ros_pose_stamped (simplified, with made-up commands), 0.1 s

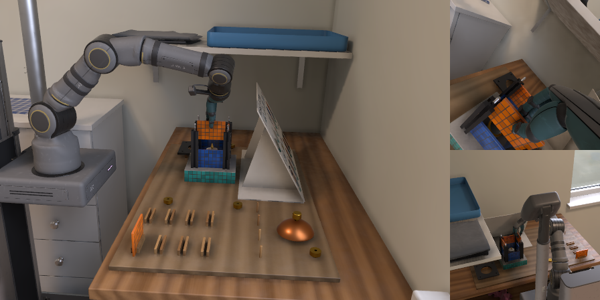R 513 86 996, -4 4 -100, -15 99 4, 2, tips 13 30 105, 20 46 105, 5 44 106. Base. Camera 630 -1106 1344, -6 94 -34, 100 7 3
pose: {position: {x: 0.5134, y: 0.0857, z: 0.9964}, orientation: {x: 0.074, y: -0.997, z: -0.020, w: 0.019}}
gripper: {position: 0.0019}
thumb: {thumb_x: 0.0128, thumb_y: 0.0303, thumb_z: 0.1045}
index: {index_x: 0.0203, index_y: 0.0458, index_z: 0.1054}
middle: {middle_x: 0.0052, middle_y: 0.0439, middle_z: 0.1057}
base: {forward: 0.0000, left: 0.0000, turn_left: 0.000}

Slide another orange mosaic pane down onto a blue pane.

pose: {position: {x: 0.5137, y: 0.0862, z: 0.9701}, orientation: {x: 0.074, y: -0.997, z: -0.020, w: 0.019}}
gripper: {position: 0.0000}
thumb: {thumb_x: 0.0128, thumb_y: 0.0355, thumb_z: 0.1026}
index: {index_x: 0.0201, index_y: 0.0446, index_z: 0.1046}
middle: {middle_x: 0.0049, middle_y: 0.0403, middle_z: 0.1040}
